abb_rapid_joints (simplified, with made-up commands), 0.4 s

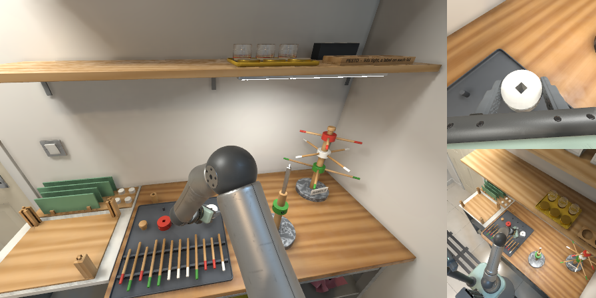R joints -15 40 15 112 -90 53 -39, 592 104 71, 57 -50 -65, -66 -75 -1, 58. Torso joints 548. Base. Head -9 30. Camera 22 137 724, 85 -13 -51, -15 -99 0
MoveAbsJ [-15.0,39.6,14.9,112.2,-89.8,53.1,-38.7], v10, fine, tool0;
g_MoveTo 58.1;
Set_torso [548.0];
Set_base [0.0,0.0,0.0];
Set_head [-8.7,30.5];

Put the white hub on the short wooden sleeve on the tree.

MoveAbsJ [-9.1,26.8,16.9,110.8,-68.6,58.6,-53.7], v300, fine, tool0;
g_MoveTo 48.1;
Set_base [0.0,-0.2,0.0];
